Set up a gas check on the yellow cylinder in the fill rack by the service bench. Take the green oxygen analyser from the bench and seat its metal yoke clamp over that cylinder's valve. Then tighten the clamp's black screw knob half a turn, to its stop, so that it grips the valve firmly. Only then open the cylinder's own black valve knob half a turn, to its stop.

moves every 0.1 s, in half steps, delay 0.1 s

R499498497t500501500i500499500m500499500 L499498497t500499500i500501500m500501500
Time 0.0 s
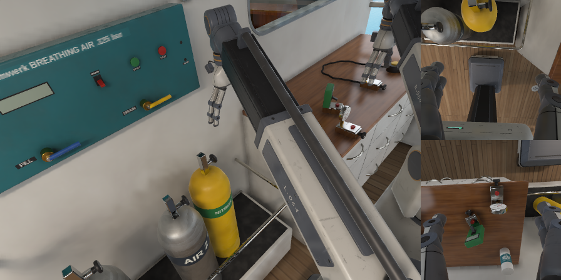C539 R631611447500600500423500436126t500425646i512574647m488574647e627559424 L501599402500600500577500563126t500575645i512426647m488426647e507548380

R499500502501508503500t500509500i500491500m500491500 L488500492501506503500t500491500i500509500m500509500
R499506510504524508500t500512500i500488500m500488500 L469504485502514505500t500488500i500512500m500512500
R500514525505546515500t500511500i500489500m500489500 L442512473506528508500t500489500i500511500m500511500
R497520537507564522500t500508499i500491499m500491499 L416518462506542513500t500491500i500511500m500511500
R497524545505578527500t500506500i500496500m500496500 L398522453506552519500t500493500i500511500m500511500
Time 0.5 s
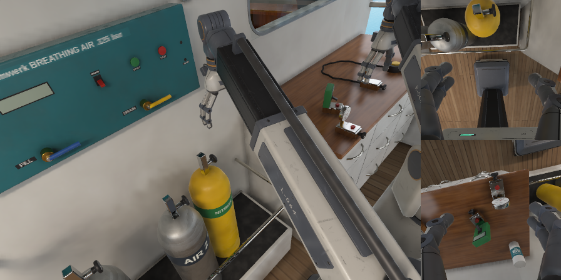C539 R630614452491600505409494460105t500438646i512560647m488560647e630562426 L491601398495600503587503548105t500562646i512440647m488440647e501550374

R496528547501586532500t500501500i500501500m500501500 L388524450505556521500t500494500i500511500m500511500
R496530547498590535500t500506502i500492501m500492501 L385526447505558523500t500494500i500511500m500511500
R496530547495590537500t500499500i500498500m500498500 L385526447502560524500t500494500i500511500m500511500
R496528547490588539500t500506500i500494500m500494500 L385524447499560527500t500493500i500511500m500511500
R496528547485586541500t500518499i500487500m500487500 L385524448499558527500t500492500i500511500m500511500
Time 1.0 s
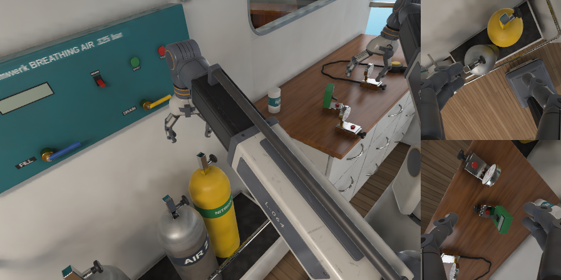C539 R629622465470594516412466533095t500443646i512555647m488555647e640571432 L462608386480597513598521501079t500552646i512456647m488456647e486558358

R496528547483586543500t500499499i500502499m500502499 L385526448496558528500t500491500i500505500m500505500
R496528547478584543500 L386526449494558530500t500491500i500505500m500505500
R497528545475580546500 L388524450493556531500t500491500i500503500m500503500
R498528546472578549500 L392524451491554531500t500492500
R497528545467576550500i500502500m500502500 L407520456491546526500t500493499i500509499m500509499
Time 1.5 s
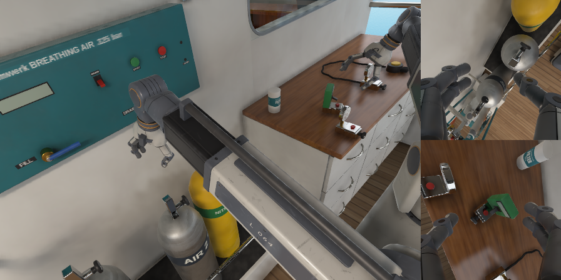C539 R627629478450582527473455585097t500442646i512556646m488556646e649583438 L433614374465591522579542455058t500539646i512464647m488464647e470567343

R497528545465574551500 L431516467493534521500t500497500i500501500m500501500
R495528545462568552500 L460508482495520513500t500491498i500507499m500507499
R495526543461564550500 L484502490t500499500i500497500m500497500
R498522535466552543500 L497498497t500501500
R500514525473538533500
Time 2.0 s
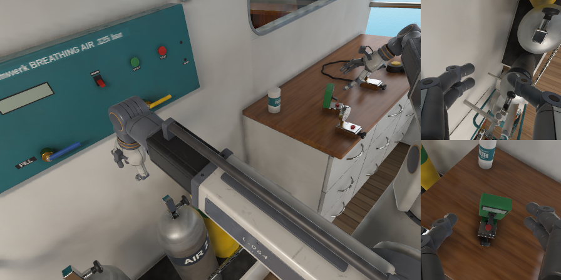C539 R626636488437569535535485593098t500442645i512557646m488557646e655593443 L423617370460588525565547440047t500533645i512468646m488468646e465570338

R500508513484522522500
R499500504492510510500
hold
hold
hold
hold
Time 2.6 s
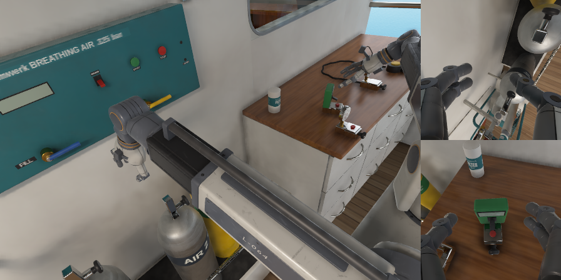C539 R626637491433564537548500587098t500442645i512557646m488557646e657598445 L423617370460588525566547441053t500536645i512465646m488465646e465570338

hold
hold
R501494496 L499496496
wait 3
R490514503t500504500i500496500m500496500
R480532508t500508501i500495501m500495501
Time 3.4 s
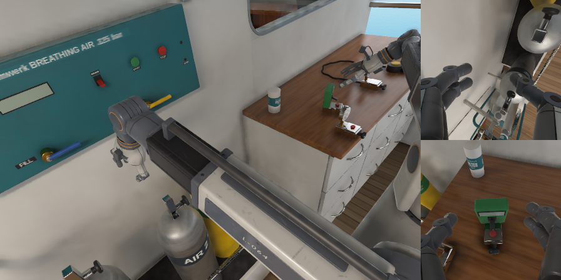C539 R625638491433564537548500587097t500442645i512557646m488557646e657599445 L423617369460588525566547441053t500536645i512465646m488465646e465570338

R469554515t500503500i500497500m500497500
R466564518501500498500t500507501i500495501m500495501
R466564518t500499500i500499500m500499500
R471556515t500503500i500495500m500495500
R477544511t500497499i500501499m500501499
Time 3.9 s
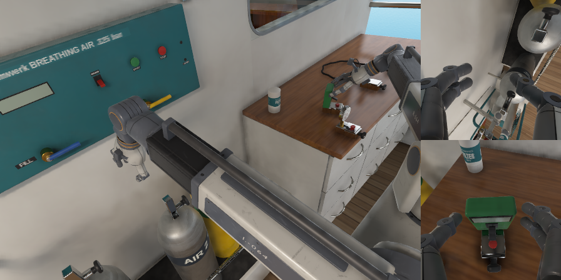C539 R618651495433565537548500588086t500448646i512552647m488552647e652609449 L423617370460588525566547441053t500536645i512465646m488465646e465570338

R483530507 L501498498
R490514503i500503500m500503500
hold
R499498497
hold
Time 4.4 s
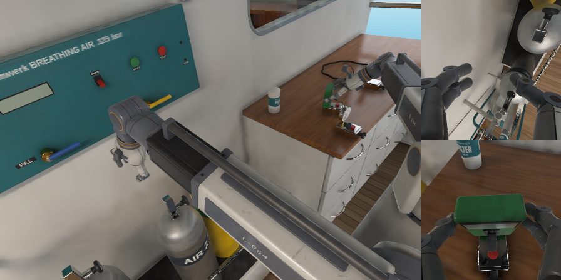C539 R615657497433565537548500588090t500446645i512553647m488553647e649615451 L423617370460588525566547441053t500536645i512465646m488465646e465570338

R501498498
Rt500510500i500492500m500492500
Rt500514500i500488500m500488500
Ri500488500m500488500
Ri500488500m500488500
Rt500498500i500497500m500497500
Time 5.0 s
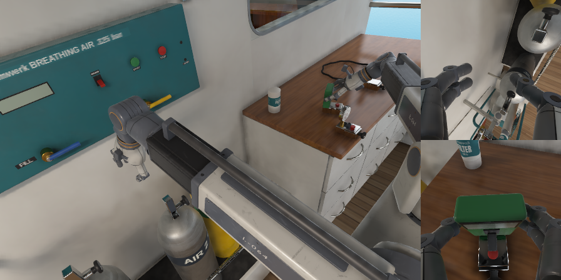C539 R615658497433565537548500588069t500457645i512543647m488543647e649615450 L423617370460588525566547441053t500536645i512465646m488465646e465570338

Rt500513499i500487499m500487499
Rt500528494i500477496m500477496
Rt500533492i500474495m500474495
R499484497t500537490i500469493m500469493
R499464497t500537490i500468493m500468493
R501432498
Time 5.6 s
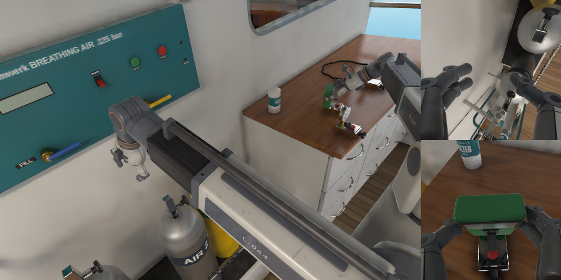C539 R615657497433565537548500588066t500458645i512541647m488541647e649615450 L423617370460588525566547441053t500536645i512465646m488465646e465570338

R501402496
R501386496
R499382496
R486386493
R464394483
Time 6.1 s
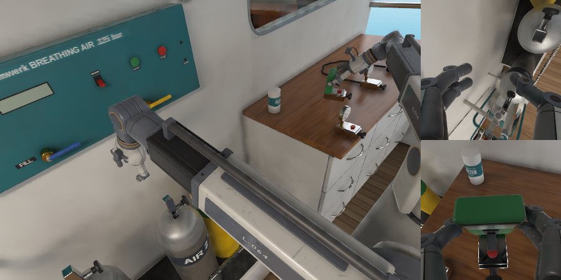C539 R615633497433565537548500587065t500458645i512540647m488540647e648592450 L423617370460588525566547441053t500536645i512465646m488465646e465570338

R436418471500502500500
R412450462502504501500
R395478454502506501500
R390492452500506500500
R388496450
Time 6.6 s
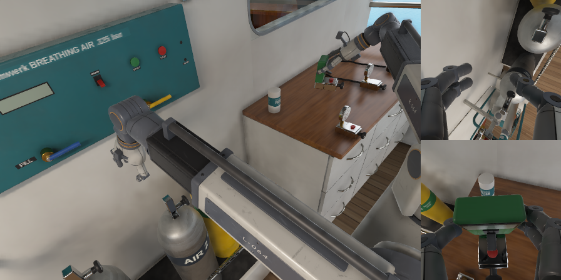C539 R598619490434564539551499586065t500458645i512540647m488540647e633583442 L423617370460588525566547441053t500536645i512465646m488465646e465570338

R390498452500504500500
R390498452500504500500
R390496452500506500500
R390496450
R390498450500504500500
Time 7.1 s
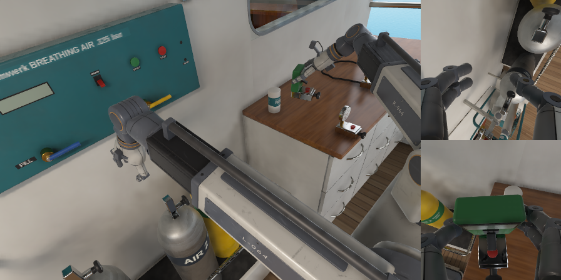C539 R567620478437565542555499583065t500458645i512540647m488540647e604584426 L423617370460588525566547441053t500536645i512465646m488465646e465570338

R390498452500504500500
R390498452500506500500
R390496450502506501500
R390496450
R390496450500504500500
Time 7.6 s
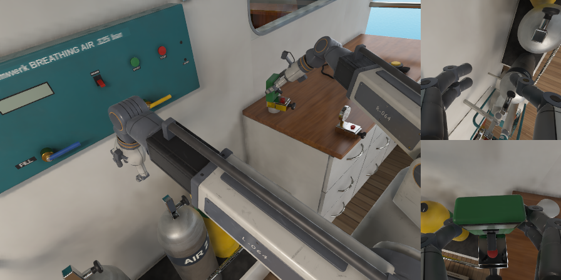C539 R539621466439564546559499581065t500458645i512540647m488540647e581585413 L423617370460588525566547441053t500536645i512465646m488465646e465570338

R390498452499506502500
R390498452499506502500
R392498451500504500500
R392496451500504500500
R392498451500504500500
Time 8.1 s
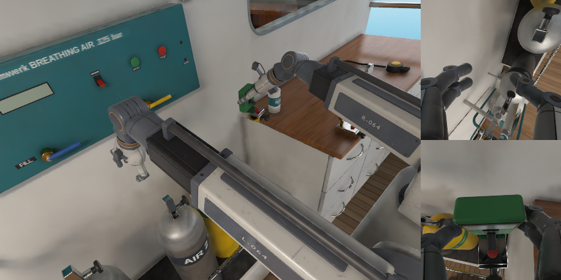C539 R511621455440564548562499578065t500458645i512540647m488540647e558586403 L423617370460588525566547441053t500536645i512465646m488465646e465570338

R390498452500504500500
R390498452500504500500
R391496453500506500500
R393496454
R407496458500504500500
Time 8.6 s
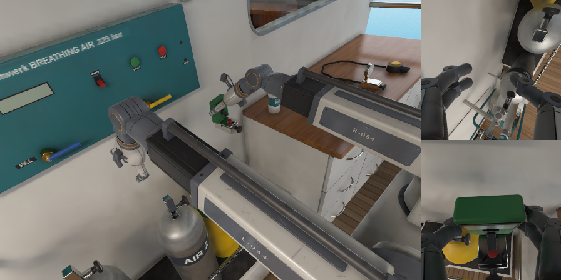C539 R486622444443565550565499576065t500458645i512540647m488540647e538586396 L423617370460588525566547441053t500536645i512465646m488465646e465570338

R429496466
R457496478500502500500
R482496490
hold
R505494498
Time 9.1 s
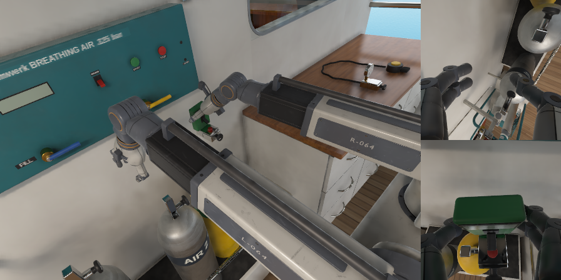C539 R470622438444565552567499574065t500458645i512540647m488540647e523586391 L423617370460588525566547441053t500536645i512465646m488465646e465570338

hold
hold
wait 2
R504494499
hold
hold
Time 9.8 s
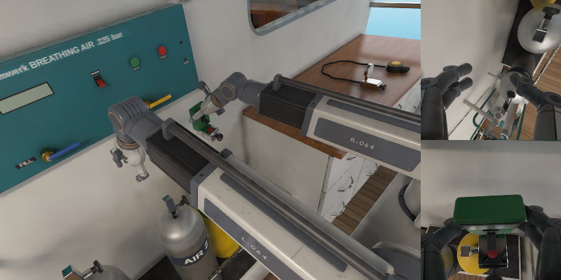C539 R470622438444565552567499574065t500458645i512540647m488540647e524586391 L423617369460588525566547441053t500536645i512465646m488465646e465570338

hold
R490498486
R476502472498500499500
R458508457496498499500
R449510452495498496500
R449516452495498496500
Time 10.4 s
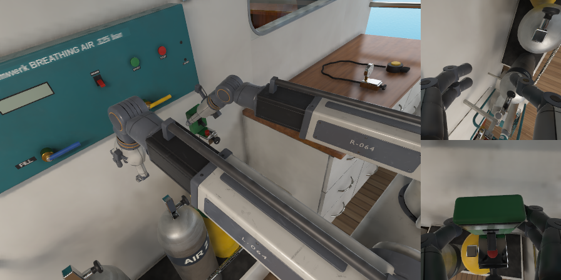C539 R465623434444565551567500574065t500458645i512540647m488540647e520587388 L423617370460588525566547441053t500536645i512465646m488465646e465570338

R456520457
R474526472498498499500
R490528486
R501528496
R503526497
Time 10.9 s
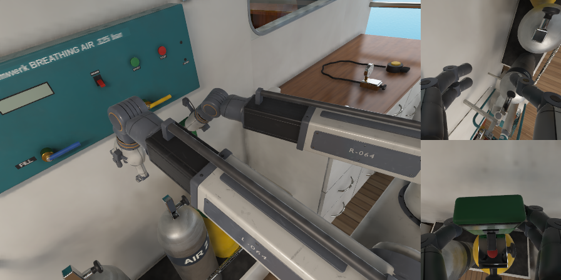C539 R456630425445568548566500575065t500458645i512540647m488540647e511591383 L423617369460588525566547441053t500536645i512465646m488465646e465570338

R503522497
R503518499
R503508499
hold
hold
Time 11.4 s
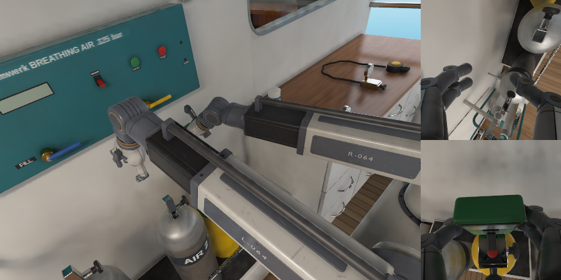C539 R456637425444568548566500575065t500458645i512540647m488540647e511596383 L423617369460588525566547441053t500536645i512465646m488465646e465570338

R504502499498504499500
R504512499499506497500
R504520499
R505520498500502500500
R505520498501502503500
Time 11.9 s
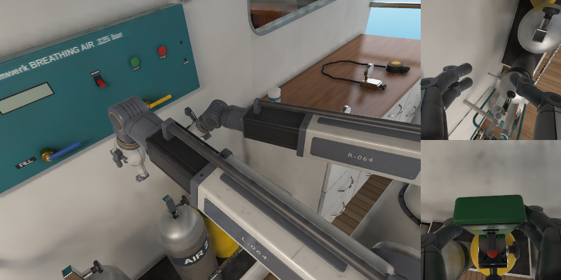C539 R456640426446568549568500574065t500458645i512540647m488540647e511599383 L423617369460588525566547441053t500536645i512465646m488465646e465570338

R506526496501500503500
R504528495
R507528492500500500500
hold
R509524493
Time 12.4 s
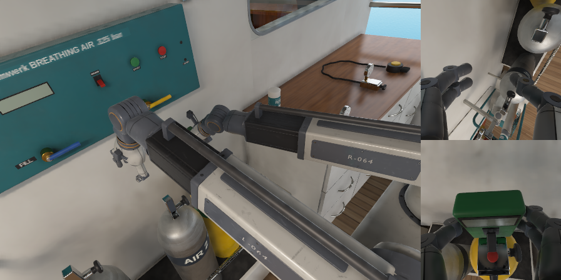C539 R456642426444565551568501574065t500458645i512540647m488540647e512602382 L423617369460588525566547441053t500536645i512465646m488465646e465570338

R506512494496502494500
R506500496
R504488495496500494500
R503478497497500497500
R503480497
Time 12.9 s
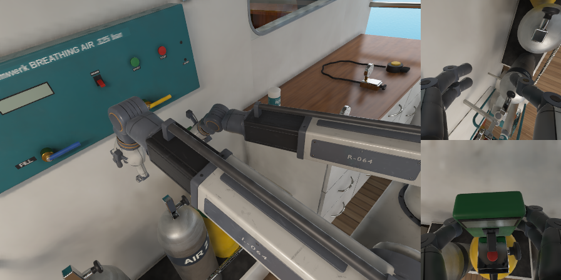C539 R456641426446568550568500573065t500458645i512540647m488540647e511600382 L423617369460588525566547441053t500536645i512465646m488465646e465570338

hold
R503492499
hold
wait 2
R503478497
R503462497
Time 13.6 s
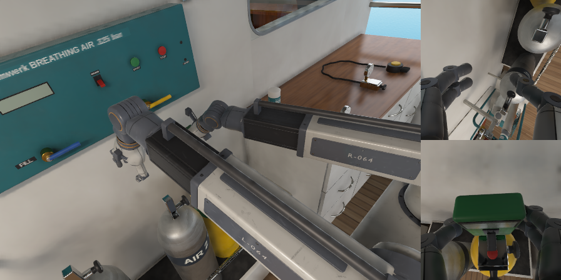C539 R456639426446568550568500573065t500458645i512540647m488540647e511597382 L423617370460588525566547441053t500536645i512465646m488465646e465570338

R503446499
R503442499
R504436501
R508440503
R519446511
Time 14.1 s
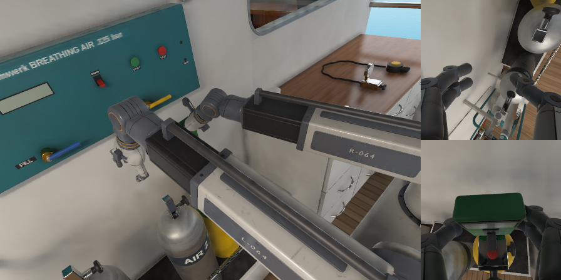C539 R456628426446568550568500573065t500458645i512540647m488540647e511589383 L423617370460588525566547441053t500536645i512465646m488465646e465570338

R534456523
R547470534
R552480538
R549488534
R541490527
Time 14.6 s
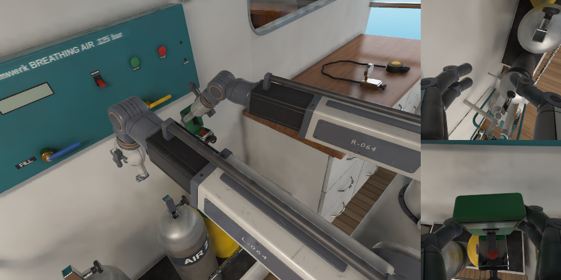C539 R465619432446568550568500573065t500458645i512540647m488540647e518582388 L423617370460588525566547441053t500536645i512465646m488465646e465570338

R524492515
hold
R503494499
hold
hold
R491502488
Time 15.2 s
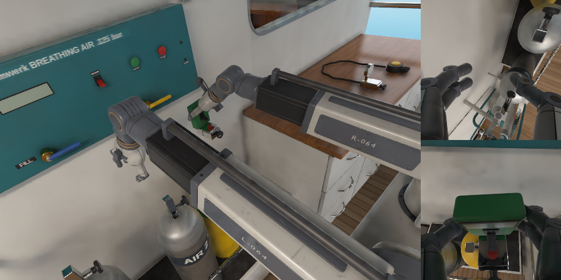C539 R470619436446568550568500573065t500458645i512540647m488540647e522581391 L423617370460588525566547441053t500536645i512465646m488465646e465570338

R477508475502500501500
R458516462503498503500
R450522455502498505500
R453528458503500503500
R462532463503500503500
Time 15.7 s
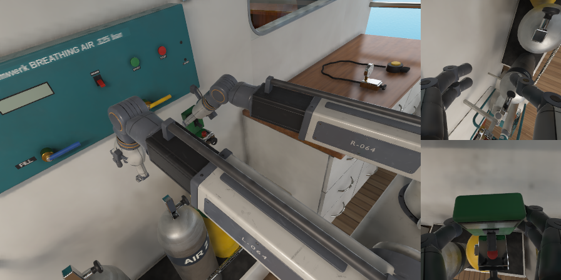C539 R461623429445566550568501574065t500458645i512540647m488540647e515587384 L423617369460588525566547441053t500536645i512465646m488465646e465570338

R478532477
R492530487
R501526496
R503526497
R503522499
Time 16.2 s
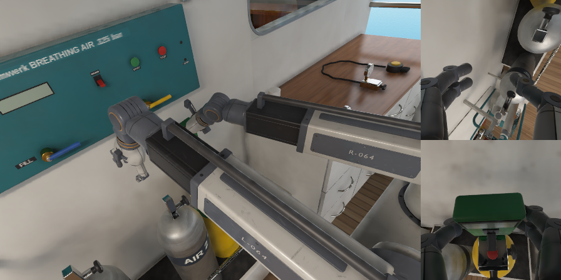C539 R456631425444565551568500574065t500458645i512540647m488540647e512593381 L423617370460588525566547441053t500536645i512465646m488465646e465570338

R503518499
R503508499
hold
hold
R503504497
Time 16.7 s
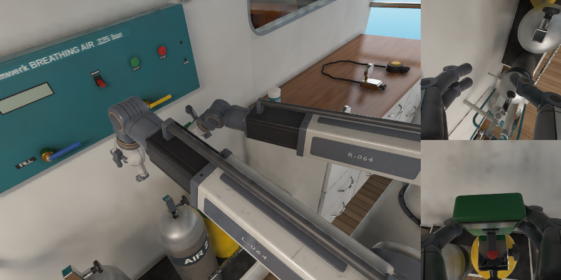C539 R456636426444565551568500574065t500458645i512540647m488540647e512597381 L423617369460588525566547441053t500536645i512465646m488465646e465570338

R503516497500502500500
R503522497
R503520497502502501500
R505520498
R506524496501500503500
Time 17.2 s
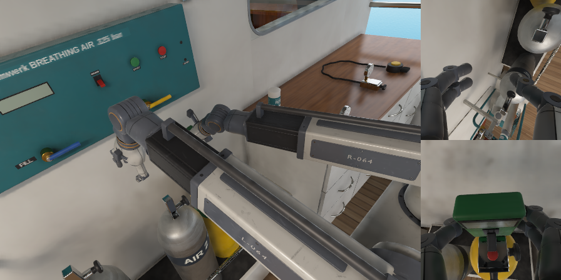C539 R456640426444564552568500573065t500458645i512540647m488540647e512601381 L423617369460588525566547441053t500536645i512465646m488465646e465570338

R506530496
R506536494500500500500
R506534494
R506530496
R503512497496500494500
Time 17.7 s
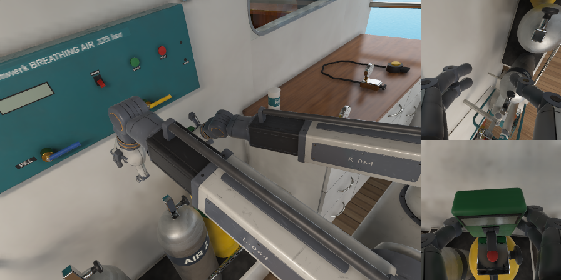C539 R457642426442561554568500573065t500458645i512540647m488540647e513604380 L423617369460588525566547441053t500536645i512465646m488465646e465570338

R503498499494500494500
R503486499494500494500
R501478498
R501478498
hold
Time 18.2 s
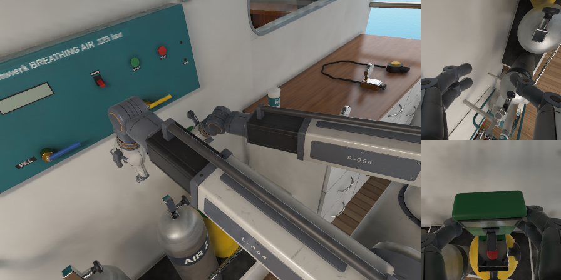C539 R457641426444565552568500573065t500458645i512540647m488540647e512601381 L423617370460588525566547441053t500536645i512465646m488465646e465570338

R500480500
hold
hold
R500490500t500519497i500483498m500483498
R503496499500500500500t500501500i500500501m500500501
R503496497t500498500i500501500m500501500
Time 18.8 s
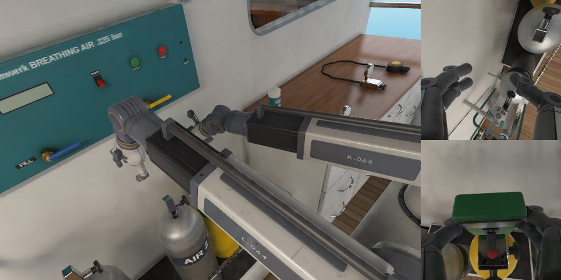C539 R457641425444565552568500573066t500458645i512541647m488541647e513601381 L423617369460588525566547441053t500536645i512465646m488465646e465570338

R503496497t500498500i500503500m500503500 L504500499502500501500
R515490486t500497500i500503500m500503500 L516506503506498502500
R530482475t500493500i500507500m500508499 L532518511511494506500
R553470459499500502500t500488500i500512500m500512499 L556532522516490510500
R568460458497504503500t500490500m500510499 L575544529521488514500
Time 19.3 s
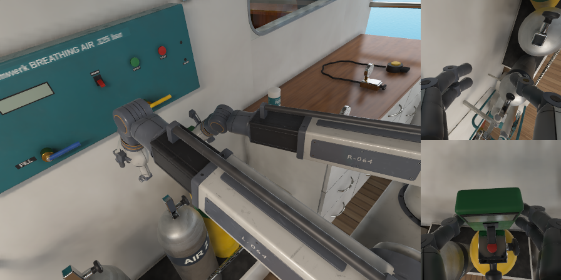C539 R461639422445565552568500573078t500451645i512547647m488547647e518598377 L427619371457586528566551445053t500536645i512465646m488465646e472575337

R584450483493510508500t500495500i500506499 L584552532524490515500
R593444518486516514500 L587556535524490517500
R600448546483522519500 L589558542514490515500
R600452554480524520500 L592558545501490515500
R600458559480524520500 L585554543491492520500
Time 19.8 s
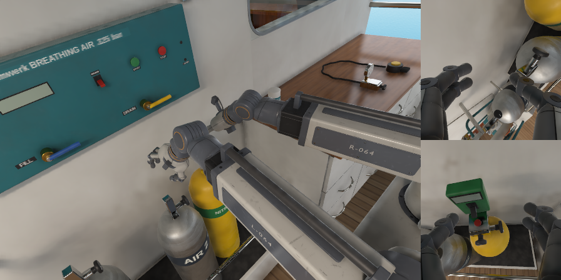C539 R483627424444564552576515563093t500444646i512555646m488555647e539590378 L447633381443574536563567460053t500536645i512465646m488465646e497592339

R599460561478526520500 L574550537486496527500
R601464563478526520500 L565544534487504538500
R599468563476526519500 L557540531486510546500
R601472563478524520500 L553538530486516552500
R598474565480524520500 L549536528487522555500
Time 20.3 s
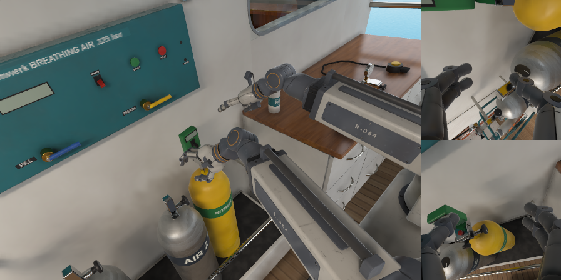C539 R505619438444564552582537543093t500444646i512555646m488555647e555584387 L463644389426560530544577453053t500536645i512465646m488465646e515606347

R596478564482524521500 L548536527490530558500
R589480559484522520500 L546538527494536557500
R570484548488518515500 L546540531503542552500
R548490532492512510500 L546540533508546543500
R524494517 L536534530510536531500
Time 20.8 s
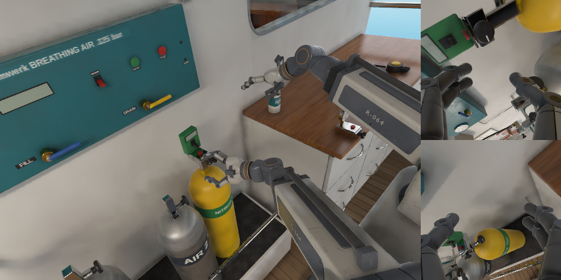C539 R528614453442563552580556521093t500444646i512555646m488555647e573581399 L474653397415522548490583445053t500536645i512465646m488465646e529630344

L525526524510522519500
L514512514508510507500
R501498498 L505502504
hold
hold
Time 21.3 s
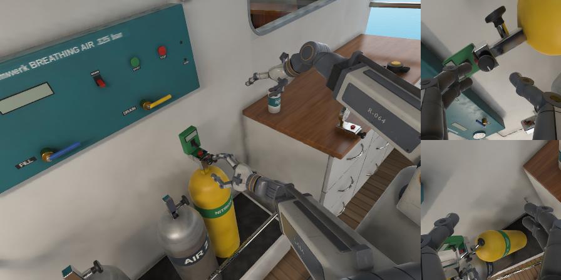C539 R531614456442562553579558518093t500444646i512555646m488555647e575581401 L481659402423506564468583454053t500536645i512465646m488465646e530643342

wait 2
R499498497
R497498497
hold
R499498497
hold
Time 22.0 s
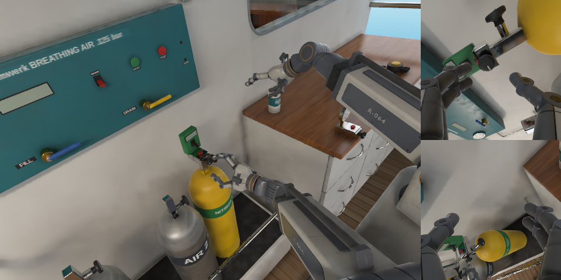C539 R530614455443562553580558518093t500444646i512555646m488555647e575581401 L480659402423506564469583454053t500536645i512465646m488465646e530642342

hold
L491500514497504509500t500497500i500502500m500502500
L480500527494508517500t500489498i500508499m500508499
L473502535493510521500t500497500i500502500m500502500
L476502532493510521500t500488497i500510498m500510498
L484500520t500503501i500499501m500499501
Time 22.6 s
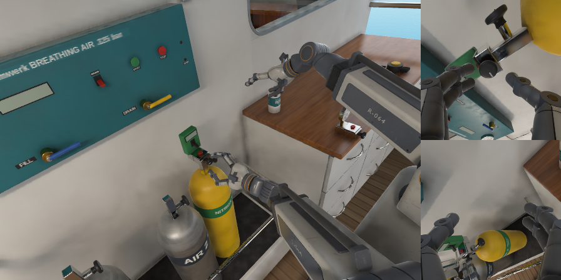C539 R530614455443562553579558518093t500444646i512555646m488555647e575581401 L477659407426501567459578453042t500529645i512470646m488470646e526645345

L495498507498504506500
Li500496501m500496501
Lt500496500i500504500m500504500
Lt500488500i500512500m500512500
Li500512500m500512500
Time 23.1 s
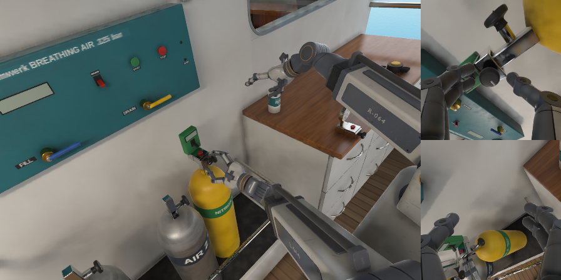C539 R530614455443562553579558518093t500444646i512555646m488555647e575581401 L475659410428499569453575453044t500531645i512470647m488470647e523647346

Lt500488500i500512500m500512500
Lt500496499i500504499m500504499
Lt500484493i500512495m500512495
Lt500473486i500521491m500521491
Lt500470483i500524489m500524489
Lt500469483i500525489m500526489
Lt500469483i500525489
hold
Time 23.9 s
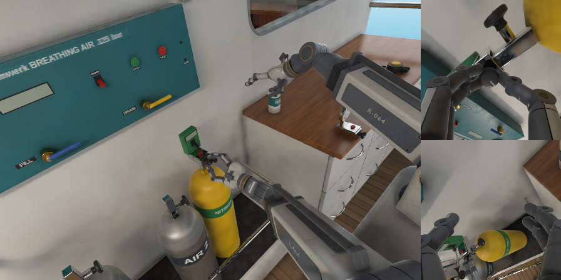C539 R530614455443562553579558518093t500444646i512555646m488555647e575581401 L475660410428499569453574453019t500518644i512482646m488482646e523647346

Li500525489
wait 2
L501496498482498515500
L501496498465498532500
L499496497450500546500
L499496497443500554500
L501496498436498562500
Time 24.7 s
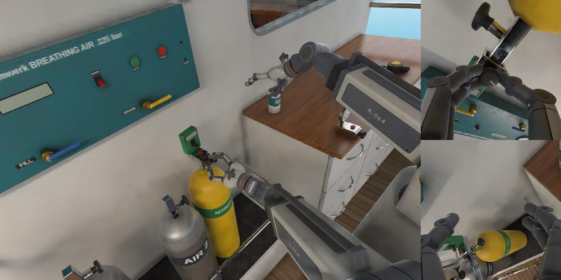C539 R530614455443562553579558518093t500444646i512555646m488555647e575581401 L475659410428499569436541435019t500518644i512482646m488482646e523647346

L501496498430498566500
L501496498424498571500
L501496498421498574500
L501496498417498579500
L501496498414500580500
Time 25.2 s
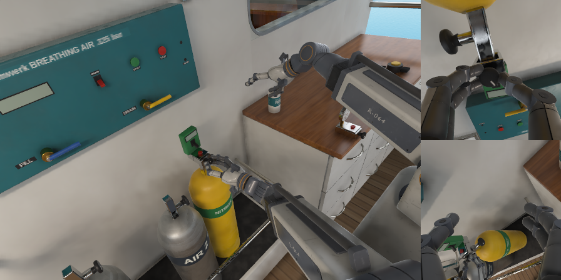C539 R530614455443562553579558518093t500444646i512555646m488555647e575581401 L475659410428499569436463432019t500518644i512482646m488482646e523647346

L503496499414500580500
L503496499416498581500
L502496501416498581500
L502498501417498579500
L503498499421498574500
